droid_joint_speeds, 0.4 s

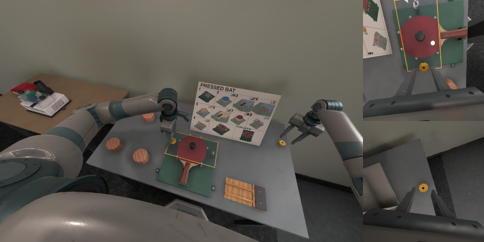R joints 48 40 -39 65 54 -94 -143, 680 -462 890, -1 1 -100, -45 -89 0, 52. L joints 49 39 -63 125 63 -106 166, 467 176 961, 0 0 -100, -100 -3 0, 51. Torso joints 842. Base. Camera 128 20 1564, 59 18 -79, 29 -96 0

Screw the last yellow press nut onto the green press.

[0.00, 0.00, 0.00, 0.00, 0.00, 0.00, 0.00, 0.59, 0.00, 0.00, 0.00, 0.00, 0.00, 0.00, 0.00, 0.60, 0.000, 0.000, 0.000, 0.000]
